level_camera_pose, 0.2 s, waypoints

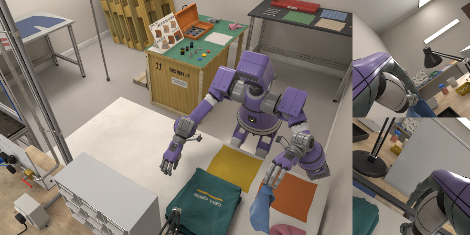R -37 1022 772, -11 98 -17, -54 -21 -81, 32, tips 15 24 124, 21 70 125, 4 70 125, -13 71 122. L 322 833 570, -49 70 -51, 49 71 51, 0, tips 16 -44 122, 21 -57 125, 4 -54 124, -13 -51 122. Base. Camera 2067, -1 67 75, 100 2 0
R491755443489598483446479419032t500500500i500500500m500500500r500500500 L581708393451570449549571551000t500500500i500500500m500500500r500500500 B500500500

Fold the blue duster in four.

R491756443489598483446479419031 L580709393451570449549571551000t501492497i500507498m500501499
